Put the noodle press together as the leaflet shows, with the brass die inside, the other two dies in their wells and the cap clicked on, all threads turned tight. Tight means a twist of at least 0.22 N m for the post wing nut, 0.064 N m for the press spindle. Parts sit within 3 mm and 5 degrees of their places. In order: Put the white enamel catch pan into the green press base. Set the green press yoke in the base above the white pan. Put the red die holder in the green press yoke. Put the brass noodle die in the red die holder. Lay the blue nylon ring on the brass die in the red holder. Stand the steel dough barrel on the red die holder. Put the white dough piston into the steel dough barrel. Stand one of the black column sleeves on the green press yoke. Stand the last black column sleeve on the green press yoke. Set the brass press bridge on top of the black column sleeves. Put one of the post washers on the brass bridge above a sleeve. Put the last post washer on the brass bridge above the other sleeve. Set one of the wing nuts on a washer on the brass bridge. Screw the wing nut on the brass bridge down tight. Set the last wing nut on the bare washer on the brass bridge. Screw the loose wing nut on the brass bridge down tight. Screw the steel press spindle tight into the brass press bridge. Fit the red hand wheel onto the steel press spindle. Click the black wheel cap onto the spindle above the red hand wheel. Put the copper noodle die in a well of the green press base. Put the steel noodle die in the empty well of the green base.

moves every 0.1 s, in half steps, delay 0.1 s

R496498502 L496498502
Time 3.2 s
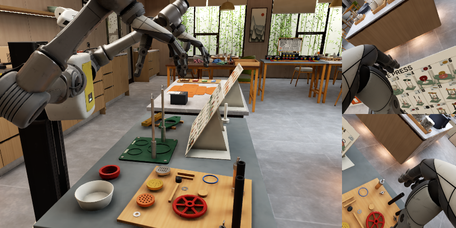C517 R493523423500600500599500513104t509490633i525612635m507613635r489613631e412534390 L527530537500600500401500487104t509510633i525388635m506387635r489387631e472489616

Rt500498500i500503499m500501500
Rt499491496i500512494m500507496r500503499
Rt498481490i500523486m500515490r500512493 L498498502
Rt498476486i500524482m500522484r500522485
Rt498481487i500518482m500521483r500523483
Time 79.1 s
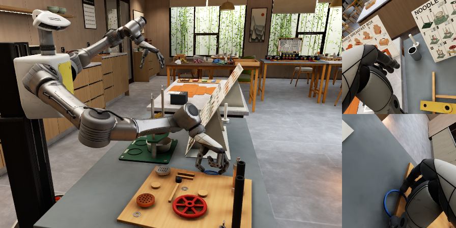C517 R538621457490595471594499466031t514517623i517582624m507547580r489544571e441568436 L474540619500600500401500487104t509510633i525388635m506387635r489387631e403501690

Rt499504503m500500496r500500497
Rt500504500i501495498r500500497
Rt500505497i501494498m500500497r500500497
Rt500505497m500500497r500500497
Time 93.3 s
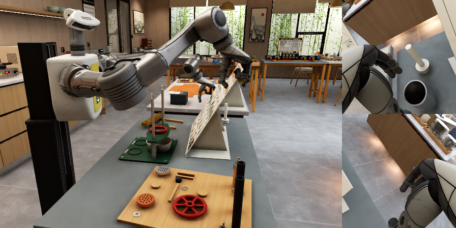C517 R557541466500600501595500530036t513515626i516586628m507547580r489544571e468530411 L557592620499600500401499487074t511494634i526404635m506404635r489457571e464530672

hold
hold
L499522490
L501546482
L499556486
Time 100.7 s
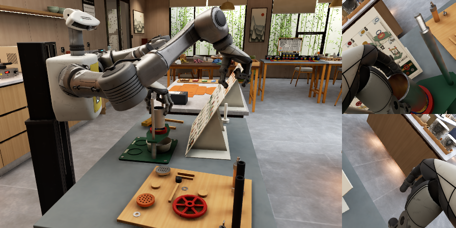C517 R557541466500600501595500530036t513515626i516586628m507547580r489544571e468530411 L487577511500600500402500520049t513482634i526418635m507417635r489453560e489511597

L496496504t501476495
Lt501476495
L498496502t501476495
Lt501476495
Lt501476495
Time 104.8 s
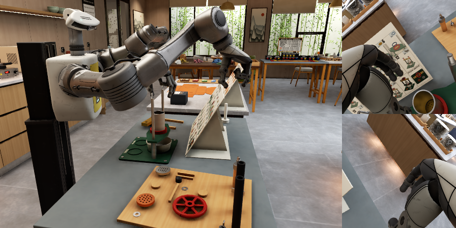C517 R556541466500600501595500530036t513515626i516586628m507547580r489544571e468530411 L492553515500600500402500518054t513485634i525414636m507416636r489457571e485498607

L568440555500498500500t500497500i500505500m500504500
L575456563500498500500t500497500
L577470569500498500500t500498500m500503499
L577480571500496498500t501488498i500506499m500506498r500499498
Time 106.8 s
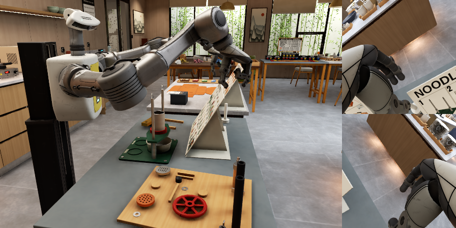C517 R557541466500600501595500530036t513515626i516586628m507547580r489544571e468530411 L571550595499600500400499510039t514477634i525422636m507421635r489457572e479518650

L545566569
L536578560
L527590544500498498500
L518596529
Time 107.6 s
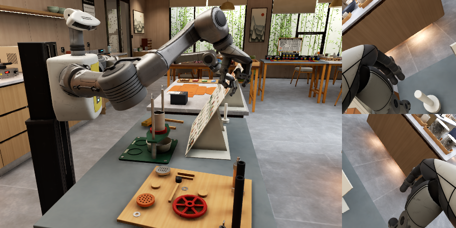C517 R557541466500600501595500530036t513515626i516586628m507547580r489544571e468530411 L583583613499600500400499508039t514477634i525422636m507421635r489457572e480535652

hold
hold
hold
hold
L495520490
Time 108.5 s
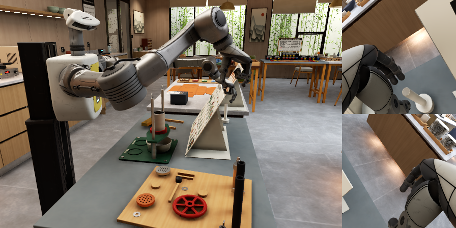C517 R557541466500600501595500530036t513515626i516586628m507547580r489544571e468530411 L583592609500600500400500507039t514477634i525422636m507421635r489457572e480540651

L496524502
L496510502
L498502500
hold
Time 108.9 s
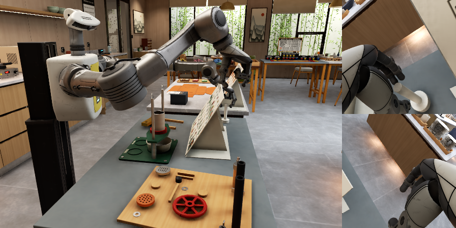C517 R557541466500600501595500530036t513515626i516586628m507547580r489544571e468530411 L583597609501600500400501507039t514477634i525422636m507421635r489457572e480542651

Lt500498500i500502500m500502500
Lt501495500i500505500m500505500
Lt501495500i500505500m500505500
Lt501496500i500505500m500505500
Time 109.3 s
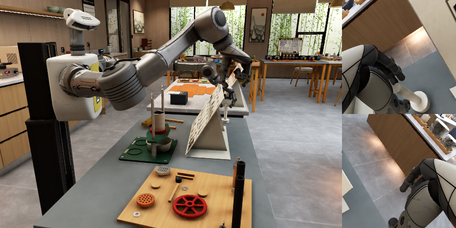C517 R557541466500600501595500530036t513515626i516586628m507547580r489544571e468530411 L583597609501600500400501507031t515473634i525426636m507426635r489457572e480542651

Lt501496500i500505500m500505500
Li500505500m500505500
Lt501496500i500506500m500505500
Lt501497500i500506500m500505500
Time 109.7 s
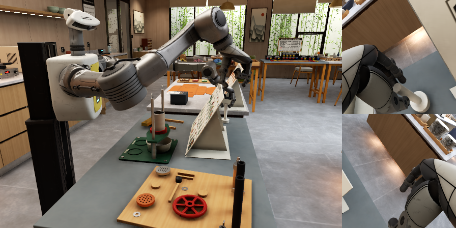C517 R557541466500600501595500530036t513515626i516586628m507547580r489544571e468530411 L583597609501600500400501507022t515469634i525431636m507431635r489457572e480542651

Lt501496500i500506500m500505500
Lt501496500i500506500m500505500
Li500506500m500506500
Lt500499500i500502499m500501499
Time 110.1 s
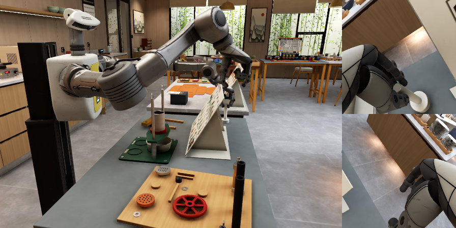C517 R557541466500600501595500530036t513515626i516586628m507547580r489544571e468530411 L583597609501600500400501507013t516466634i526438636m507437636r489457572e480542651

Lt501491498i499504498m500503498r500500498
Lt502483494i498507497m499506496r500500497
Lt502478492i498510496m499510495r500500497
Lt502480493r500500497
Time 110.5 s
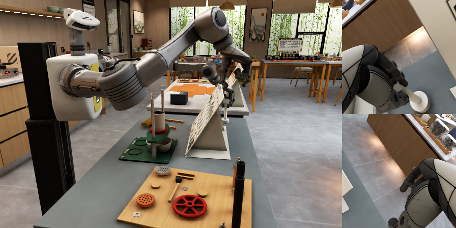C517 R557541466500600501595500530036t513515626i516586628m507547580r489544571e468530411 L583597609501600500400501507010t516464634i525439636m506438635r489457569e480542651

Lt502481493i498512495m500511495r500500497
Lt501481494m500510496r500500497
Lt501481493i497511496r500500497
Lt502480493r500499497
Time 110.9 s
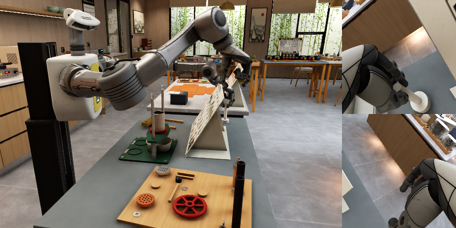C517 R557541466500600501595500530036t513515626i516586628m507547580r489544571e468530411 L583597609501600500400501507009t516464634i526440635m507438635r489456565e480542651

Lt502480493r500499497
Lt501480493r500499497
L496498500t501480493
Lt501480493r500499498
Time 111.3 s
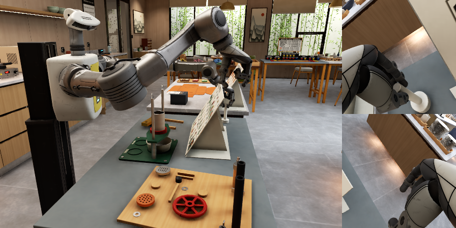C517 R557541466500600501595500530036t513515626i516586628m507547580r489544571e468530411 L583597609501600500400501507009t516464634i525440635m507438635r489455562e480542651

Lt501480493r500498499
Lt501480493
Lt501480493
L494488502t501480493
L492472503t501480493
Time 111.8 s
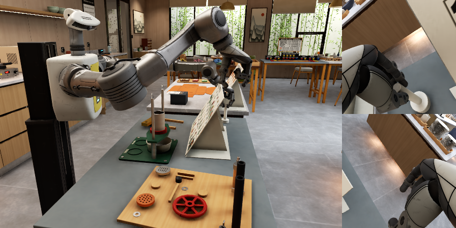C517 R557541466500600501595500530036t513515626i516586628m507547580r489544571e468530411 L583597609501600500400501507009t516464634i525440635m507438635r489453560e480542651

L476456506t501480493
L451444511t501480493i498511496
L431438515t501480493
L419434514500502502500t501480493e460474555
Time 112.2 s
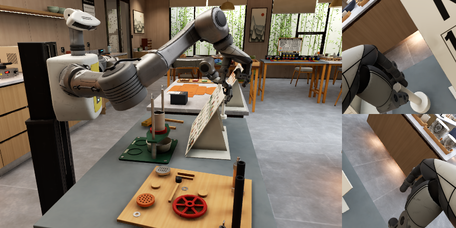C517 R557541466500600501595500530036t513515626i516586628m507547580r489544571e468530411 L576587610501600500400501507009t516464634i526440636m507438635r489453560e474535660

L414432510t501480493e457468551
L414432504500502502500t501480493e459466545
L414432496500502502500t501480493e462466537
L415430486500504502500t501480493e466460528
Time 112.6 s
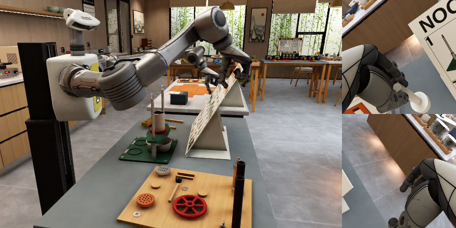C517 R557541466500600501595500530036t513515626i516586628m507547580r489544571e468530411 L558573612502600500400502508009t516464634i526440636m507438635r489453560e464527671

L418432474t501480493
L423432461t501480493
L432436447500502504500t501480493
L443440432498504504500t501480493
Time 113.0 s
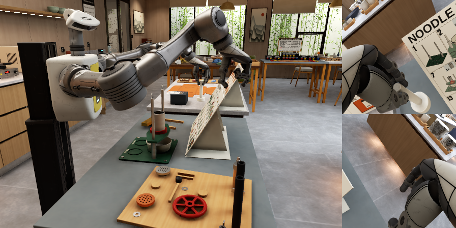C517 R556541466500600501595500530036t513515626i516586628m507547580r489544571e468530411 L542559605502600501400502510009t516464634i526440636m507438635r489453560e460519674

L452446419498504502500t501480493
L462450412t501480493
L468456408500504502500t501480493
L471462404t501480493
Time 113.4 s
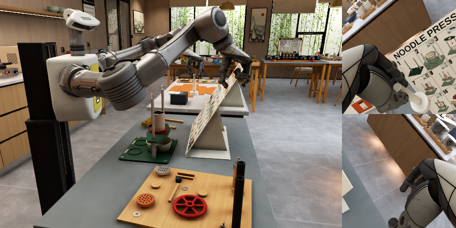C517 R557541466500600501595500530036t513515626i516586628m507547580r489544571e468530411 L532547585501600500401501512009t516464634i526440636m507438635r489453560e466511665

L473468402500504500500t501480493
L475472399t501480493
L473476400500502500500t501480493
L471480402500502500500t501480493
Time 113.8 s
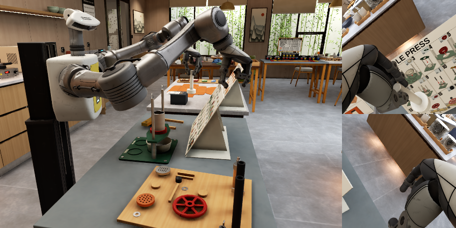C517 R557541466500600501595500530036t513515626i516586628m507547580r489544571e468530411 L527542566500600500401500514009t516464634i526440636m507438635r489453560e475505649

L467484402498504500500t501480493
L463488402t501480493
L455492407500502498500t501480493
L448496409500504498500t501480493
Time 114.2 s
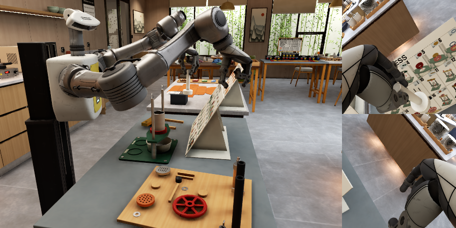C517 R557541466500600501595500530036t513515626i516586628m507547580r489544571e468530411 L520539544500600500401500516009t516464634i526440636m507438635r489453560e481500632

L438500414t501480493
L432504420498502500500t500480493
L425508427498502500500t500480493
L419512431t500480493
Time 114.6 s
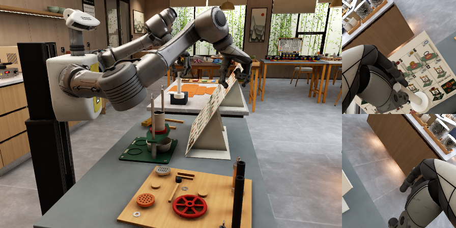C517 R557541466500600501595500530036t513515626i516586628m507547580r489544571e468530411 L505540523501600500402501518009t516464634i526440636m507438635r489453560e483496615

L418516440500502500500t500480493
L420520449500502500500t500480493
L437522462t500480493
L463524481t500480493
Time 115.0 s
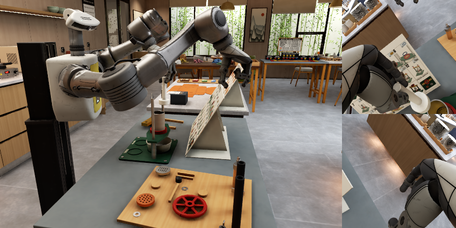C517 R556541466500600501595500530036t513515626i516586628m507547580r489544571e468530411 L490544513501600500402501519009t516464634i526440636m507438635r489453560e483493602

L484520495500502502500t500480493
L494510502t500480493
L496500502t500480493
Lt500480493
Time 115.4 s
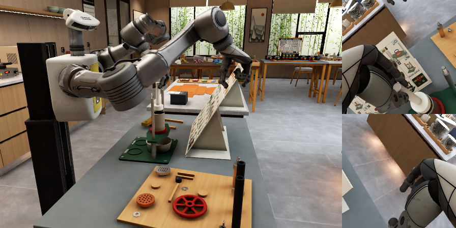C517 R557541466500600501595500530036t513515626i516586628m507547580r489544571e469530411 L487548511500600500402500520009t516464634i526440636m507438635r489453560e483495600

Lt500480493
L496502502500500498500t500480493
L496510504498500496500t500480493
L496516504498500494500t500480493
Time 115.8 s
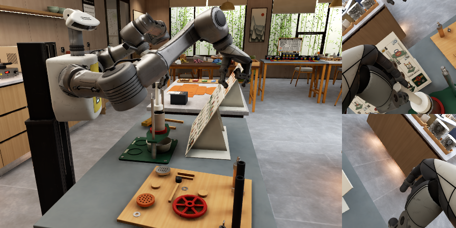C517 R557541466500600501595500530036t513515626i516586628m507547580r489544571e468530411 L487549511502600500402502520009t516464634i526440636m507438635r489453560e484495600

L498518504t500480493
L496514502t500480493
Lt500480493
Lt500480493
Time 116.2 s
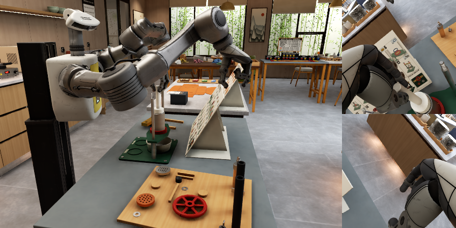C517 R557541466500600501595500530036t513515626i516586628m507547580r489544571e468530411 L487552511503600499402503520009t516464634i526440636m507438635r489453560e484496600

Lt500480493
Lt500480493
L498504502t500480493
L498514502t500480493
L498528502t500480493
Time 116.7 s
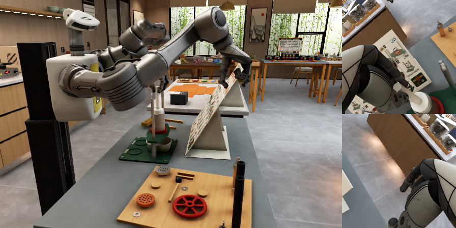C517 R557541466500600501595500530036t513515626i516586628m507547580r489544571e468530411 L487554511503600499402503520009t516464634i526440636m507438635r489453560e484497600

L498544502t500480493
L496556502t500480493
L498558502t500480493
L498552502t500480493
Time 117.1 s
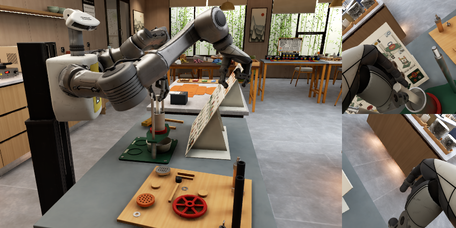C517 R557541466500600501595500530036t513515626i516586628m507547580r489544571e468530411 L487565511503600499402503520009t516464634i526440636m507438635r489453560e487503599

L496542502t500480493
L496530502t500480493
L498522502t500480493
L498512502t500480493
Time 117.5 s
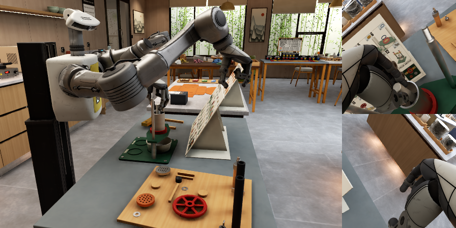C517 R557541466500600501595500530036t513515626i516586628m507547580r489544571e468530411 L487573511503600499402503520009t516464634i526440636m507438635r489453560e488507598

L498504502t500480493
Lt500480493
Lt500480493
Lt500480493
Rt500499500i501501501m500500501 Lt500480493
Rt499495504i502507505m499501512 Lt500480493
Rt497486508i504517508m498515537 Lt500480493
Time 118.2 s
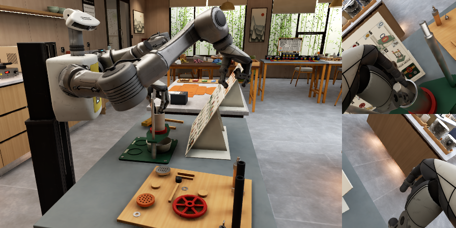C517 R557541466500600501595500530039t513513627i517589630m506547584r489544571e468530411 L487574511503600499402503520009t516464634i526440636m507438635r489453560e488507598

Rt496480506i505518506m499539549 Lt500480493
Rt497483502i506513502m501561538 Lt500480493
Ri506506500m502549517 Lt500480493
Rt499495499i504505499m502527502 Lt500480493
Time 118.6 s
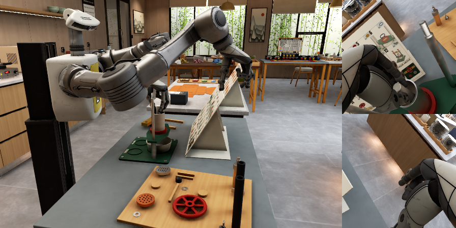C517 R557541466500600501595500530093t509493633i523609636m506597635r489544571e468530411 L487574511503600499402503520009t516464634i526440636m507438635r489453560e488507598

Lt500480493
Rm500503500 Lt500480493
Lt500490497i499506498m500505498
Lt500499500i500501500m500501500
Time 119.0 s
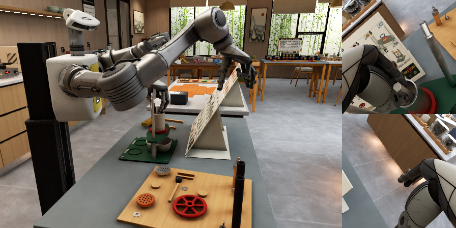C517 R557541466500600501595500530104t509490633i526612635m507613635r489544571e468530411 L487574511503600499402503520009t516464634i526440636m507438635r489453560e488507598

Lt500501500i500499500m500499500
hold
Lt500500499i499499500m500499500
Lt500501500i500499500m500499500
Lt499504500i500495500m500495500
Lt499508500i500487499m500489499r500502505
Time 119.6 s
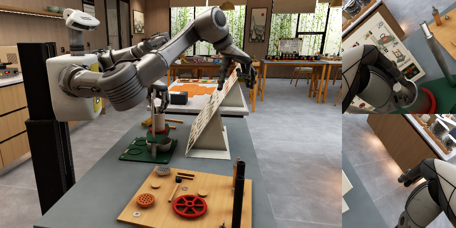C517 R557541466500600501595500530104t509490633i526612635m507613635r489544571e468530411 L487574511503600499402503520014t516466634i526437636m507436636r489453560e488507598

Lt499506500i499489499m500491499r500503507
Lt500503500i499495500m500496500r500503507
Lt500499500r500501506
Li500501500
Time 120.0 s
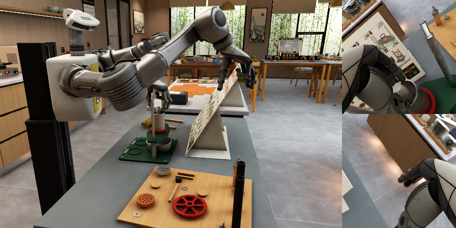C517 R557541466500600501595500530104t509490633i526612635m507613635r489544571e468530411 L487574511503600499402503520030t515473634i525426635m507426635r489457568e488507598

R495502488t501507501i500497501m500496500 L496486502
R494510464t502510501i500494500m500493500 L496466502r500500501e498492504
R492520440t502512501i500491500m500490500 L498442506
R490528420t502511500i500491499m500490500 L501420514
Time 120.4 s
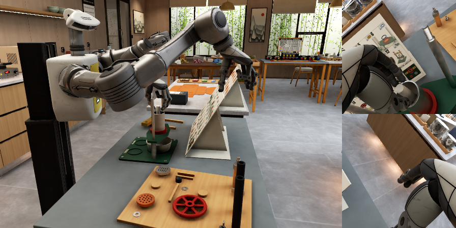C517 R556543461500600501595500530093t510498634i525606636m507607635r489544571e464530408 L487569512503600499402503520028t515471634i525427635m507427635r489457571e487504599

R492534412500498500500t502510500i500491500m500490500 L506408526
R494532408500496500500t502510500i500490500m500490500 L509408543
R494532410498494500500t502510500i500489500m500489500 L514418561
R494530410498494500500t502511500i500489500m500489500 L519430573
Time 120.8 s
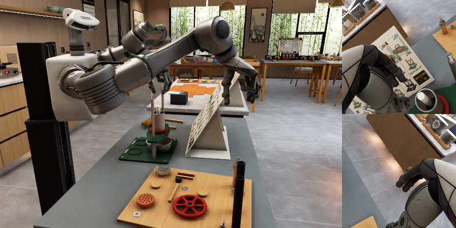C517 R555550441500600501595500532067t512511634i525594635m507594635r489544571e453530402 L489550518503600499402504520028t515471634i525427635m507427635r489457571e483495611

R490532410498496500500t500503500i500489500m500489500 L522442583
R488534411500496500500t500502500i500495500m500495500 L522454591502500502500
R484536411500494500500t500502500i500496500m500496500 L523468595
R482540411 L525478599
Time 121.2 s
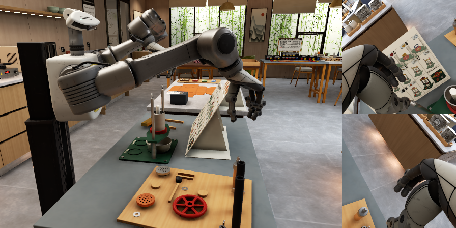C517 R553558421500600501593500536049t513518634i525583635m507583636r489544571e445529398 L494539536503600499402503520028t515471634i525427635m507427635r489457571e478493631

R482540415498498500500i500498500m500497500 L525486601500498502500
R484540421498498500500t501511498i500493499m500493498r500500498 L525494601
R486536439t499500500i500499500m500499500r500499500e490506497 L525500601502500502500
R489532463t500499500i500502500m500502500e496504498 L525504601
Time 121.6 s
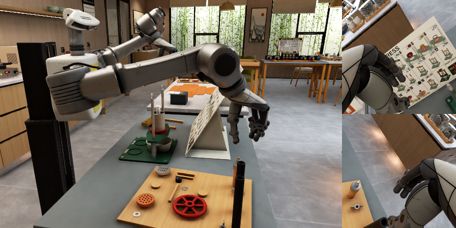C517 R550567403500600501592500539037t514525633i525577635m507577634r489544570e441530397 L500536558502600499402502519028t515471634i525427635m507427635r489457571e470498653

R493520484t499496501r500500501 L523506603
L523506603
R498498502 L523506603500500502500
L521506601
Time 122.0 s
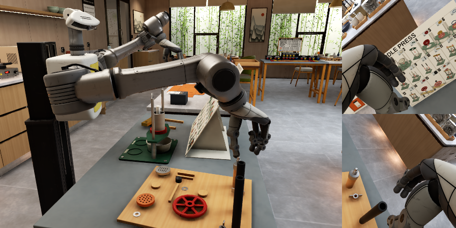C517 R549571400500600500592500539044t514521634i526581635m507581635r489544571e440530397 L506538580501600500402501520028t515471634i525427635m507427635r489457571e458505671

L519504601
L517504603
L513504595
L510506580
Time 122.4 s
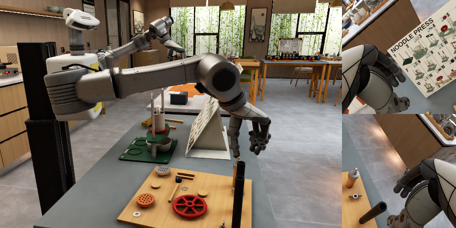C517 R549571400500600500592500538044t514521634i526581635m507581635r489544571e440530397 L510539604501600500402501520028t515471634i525427635m507427635r489457571e444511683

L506506554
L502502526
hold
hold
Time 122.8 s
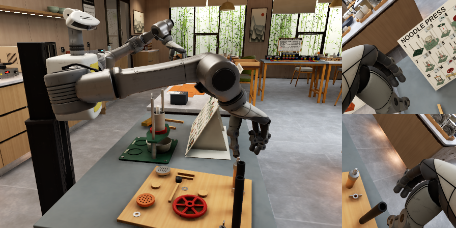C517 R549571400500600500592500538044t514521634i526581635m507581635r489544571e440530397 L512540611500600500402501520028t515471634i525427635m507427635r489457571e440512686

hold
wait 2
R496496502
hold
R498496502
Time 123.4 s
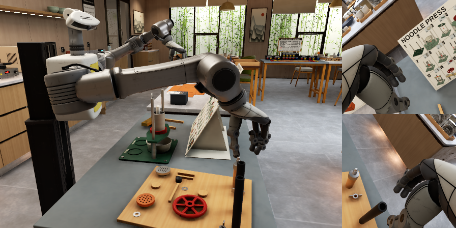C517 R549571400500600500592500538044t514521634i526581635m507581635r489544571e440530397 L512540611501600500402501520028t515471634i525427635m507427635r489457571e440512686

hold
hold
R493520513
R489544521500500498500
R489554517
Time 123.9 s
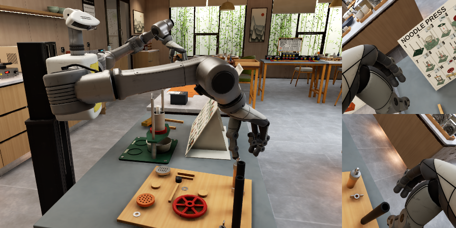C517 R549576402500600500592500538044t514521634i526581635m507581635r489544571e439531396 L512540611501600500402501520028t515471634i525427635m507427635r489457571e440512686

R492550507
R496540502
R498526502
R498512502
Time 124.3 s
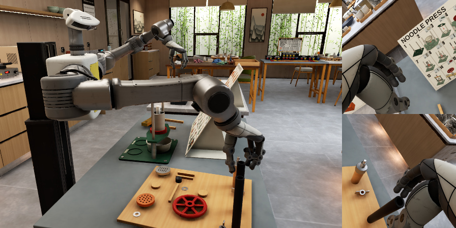C517 R548586402500600500592500538044t514521634i526581635m507581635r489544571e438533395 L512540611501600500402501520028t515471634i525427635m507427635r489457571e440512686

hold
hold
R496496502t500503500i500499500m500499500
Rt501506500i500495500m500495500
hold
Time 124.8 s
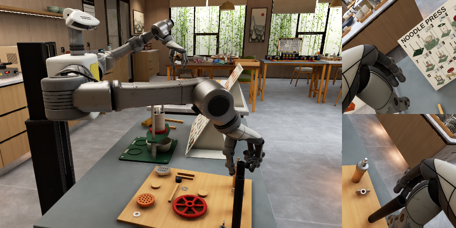C517 R548586403500600500592500538040t514524634i526579635m507579635r489544571e438534395 L512540611501600500402501520028t515471634i525427635m507427635r489457571e440512686

Rt501505500i500496500m500495500
Rt501504500i500496500m500495500
Ri500496500m500495500
Rt501504500i500496500m500495500
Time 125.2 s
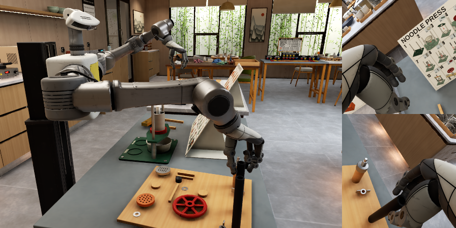C517 R548586403500600500592500538027t515530634i526573635m507571635r489544571e438534395 L512540611501600500402501520028t515471634i525427635m507427635r489457571e440512686

Rt501504500i500496500m500495500
Ri500496500m500495500
Rt501503500i500495500m500495500
Rt501504500i500495500m500495500
